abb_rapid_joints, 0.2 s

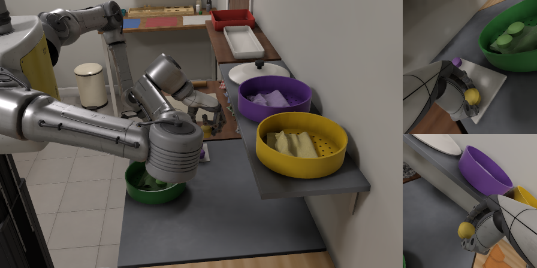R joints 74 36 -79 128 40 -95 102, 549 15 309, 0 0 -100, 100 6 0, 31, tips 14 25 134, 26 73 136, 7 72 135, -11 44 66. L joints 44 80 -114 109 -49 -26 128, 391 361 26, 0 0 -100, -91 42 0, 33, tips 14 -24 134, 26 -73 135, 7 -73 136, -11 -44 66. Torso joints 859. Base. Camera 464 -963 919, 6 84 -54, 100 -9 -3
T_ROB_R: MoveAbsJ [74.3,35.9,-78.9,128.0,40.3,-95.2,102.0], vmax, fine, tool0;
T_ROB_R: g_MoveTo 31.3;
T_ROB_R: Set_thumb [14.4,25.2,133.8];
T_ROB_R: Set_index [25.9,73.5,135.7];
T_ROB_R: Set_middle [6.8,71.9,135.4];
T_ROB_R: Set_ring [-10.8,44.5,65.8];
T_ROB_L: MoveAbsJ [44.1,79.9,-114.3,109.4,-49.1,-26.2,128.3], vmax, fine, tool0;
T_ROB_L: g_MoveTo 32.7;
T_ROB_L: Set_thumb [14.2,-24.2,134.1];
T_ROB_L: Set_index [26.0,-72.8,135.4];
T_ROB_L: Set_middle [6.7,-73.4,135.5];
T_ROB_L: Set_ring [-10.7,-44.4,65.8];
Set_torso [858.9];
Set_base [0.0,0.0,0.0];

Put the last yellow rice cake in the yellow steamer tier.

T_ROB_R: MoveAbsJ [75.3,37.9,-76.8,129.8,43.0,-96.6,102.0], vmax, fine, tool0;
T_ROB_R: g_MoveTo 16.4;
T_ROB_R: Set_thumb [13.4,29.7,132.8];
T_ROB_R: Set_index [25.6,71.0,135.3];
T_ROB_R: Set_middle [6.7,70.6,134.4];
T_ROB_R: Set_ring [-10.8,44.5,65.7];
T_ROB_L: MoveAbsJ [44.6,80.6,-114.5,110.3,-48.4,-26.3,127.6], vmax, fine, tool0;
T_ROB_L: g_MoveTo 17.8;
T_ROB_L: Set_thumb [13.9,-28.0,133.0];
T_ROB_L: Set_index [25.7,-70.7,135.0];
T_ROB_L: Set_middle [6.7,-71.5,135.1];
T_ROB_L: Set_ring [-10.7,-44.5,65.7];
Set_base [0.1,-0.1,0.0];
